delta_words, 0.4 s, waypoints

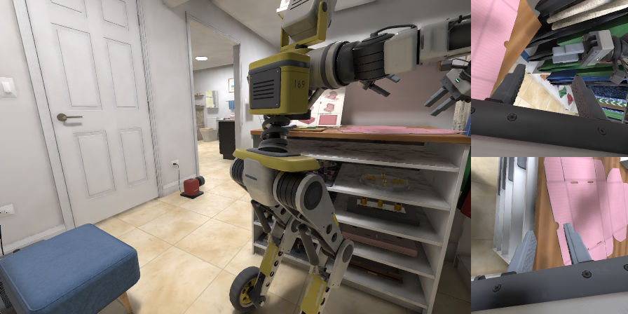R 712 2 746, -19 73 66, 18 -64 75, 40. L 642 -87 869, 53 59 -61, -14 -65 -75, 66. Base. Camera 957, -1 22 98, 100 2 0

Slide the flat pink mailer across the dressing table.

R right 0 L left 1 down 53 away 62 tipaway 29 cw 6 tipleft 1 B500500500
